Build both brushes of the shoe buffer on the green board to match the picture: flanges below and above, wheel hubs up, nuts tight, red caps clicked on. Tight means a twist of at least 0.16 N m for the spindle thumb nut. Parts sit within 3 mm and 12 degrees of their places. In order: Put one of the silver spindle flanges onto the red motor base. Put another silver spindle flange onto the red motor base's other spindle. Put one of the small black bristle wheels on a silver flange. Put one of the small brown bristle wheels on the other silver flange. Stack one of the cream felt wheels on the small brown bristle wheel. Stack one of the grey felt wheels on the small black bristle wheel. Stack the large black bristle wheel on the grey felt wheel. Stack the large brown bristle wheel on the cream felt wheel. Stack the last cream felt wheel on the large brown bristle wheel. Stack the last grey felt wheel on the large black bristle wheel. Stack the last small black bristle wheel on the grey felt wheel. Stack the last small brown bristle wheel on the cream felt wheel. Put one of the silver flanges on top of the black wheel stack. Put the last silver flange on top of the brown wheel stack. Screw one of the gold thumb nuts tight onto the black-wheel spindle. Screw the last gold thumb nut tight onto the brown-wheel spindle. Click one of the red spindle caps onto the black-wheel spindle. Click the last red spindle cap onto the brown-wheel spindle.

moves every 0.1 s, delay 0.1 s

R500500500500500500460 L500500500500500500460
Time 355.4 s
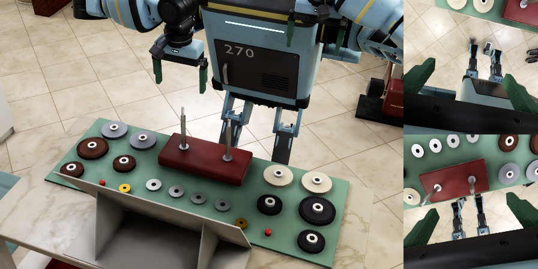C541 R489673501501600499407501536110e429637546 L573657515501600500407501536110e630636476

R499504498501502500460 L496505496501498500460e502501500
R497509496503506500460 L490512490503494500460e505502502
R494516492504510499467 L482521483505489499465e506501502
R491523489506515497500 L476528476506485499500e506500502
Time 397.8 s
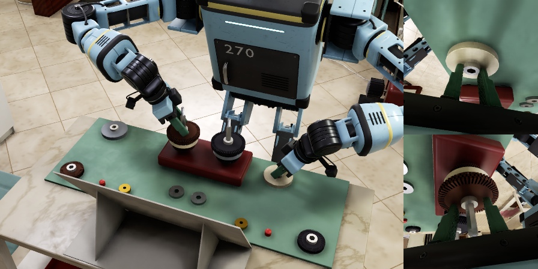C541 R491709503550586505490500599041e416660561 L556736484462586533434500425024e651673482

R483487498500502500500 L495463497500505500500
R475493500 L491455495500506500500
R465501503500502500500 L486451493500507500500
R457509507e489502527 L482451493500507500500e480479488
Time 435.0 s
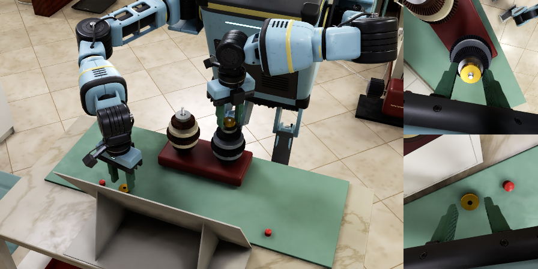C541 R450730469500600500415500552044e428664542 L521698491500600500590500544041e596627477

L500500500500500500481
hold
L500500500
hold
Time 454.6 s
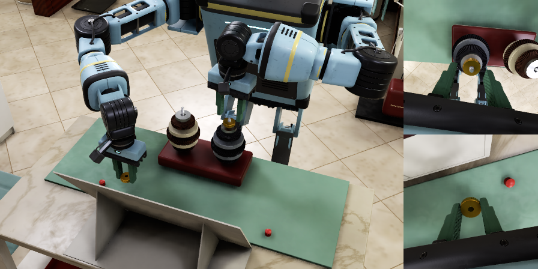C541 R454725472500600499407500537031e427661544 L521691488500600500413500549044e596644471

R520466514501484499500 L510515455500498500500
R521466514500484500500 L511520454500497500500
R521467515500484500500 L513524457499497501500e516513497
R521467516501483499500e500482502 L516528461499497501500e517512498
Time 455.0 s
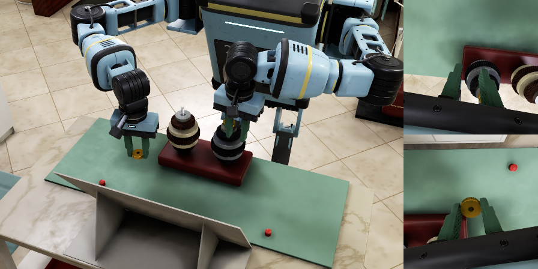C541 R462710479500600499401500513031e425654546 L525696470501600501411500546028e602649470

R522468517501483500500e502482501 L519533465500497500500
R524469517500484500500e503484500 L520536469499497500500
R525472518501484500500e503486500 L520538471499497500500
R526474520501484499500e504487499 L520538471500497500500
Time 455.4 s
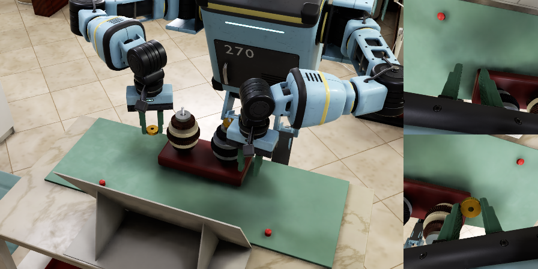C541 R472696486500600499401500487031e426647547 L533711455500600500409500542028e609656469

R528478522500483499500e504488499 L519536469500497501500
R529483523500484500500 L517535468499498500500
R526489520501486500500 L514529471499498500500
R520495516501490500500 L510521477
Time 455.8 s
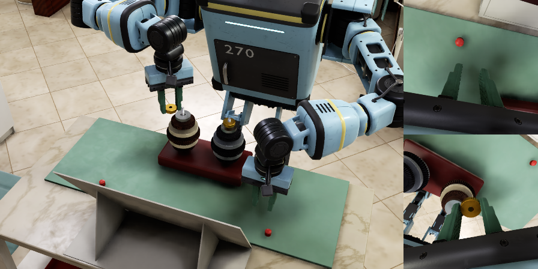C541 R484686496500600499407500462031e427641547 L542727442500600501408500539028e613664469

R513499510500494499500 L506513485
R507500505500496499500 L502507493499499500500
L500503497
L500501499
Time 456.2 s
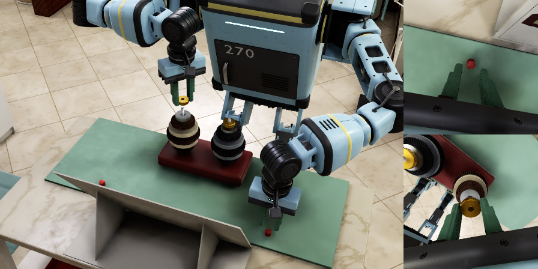C541 R491685501500600500412500452031e429641545 L545734435500600500407500537028e613667470

R500500500
hold
R500501501
R499504504
R498507506
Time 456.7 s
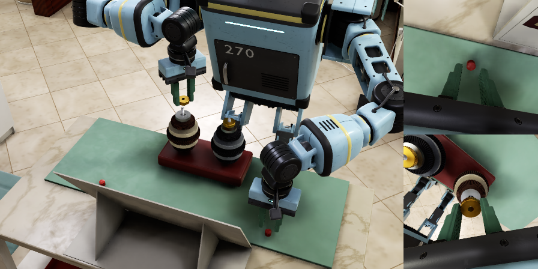C541 R491685501500600500412500452031e429641545 L545734434500600500407500537028e613667470

R498509505
R499510503
R500512502
R500514501
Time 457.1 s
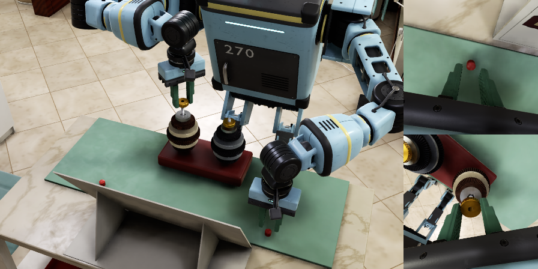C541 R490689503500600500412500452031e427643546 L545734434500600500407500537028e613667470

R500512500
R500507500
R500505500
R500506500500504501500e500498500
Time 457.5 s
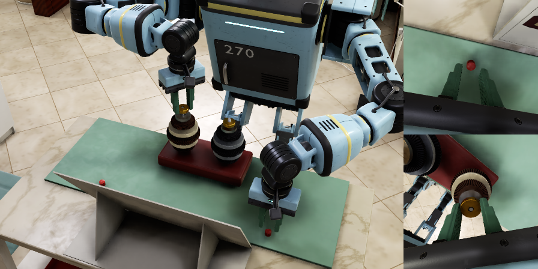C541 R490694503500600500412500452030e427646546 L545734434500600500407500537028e613667470

R500504500500523501500e500495501
R500501500500543500500e500493502
R500501500499552500500
R499501500499554500500
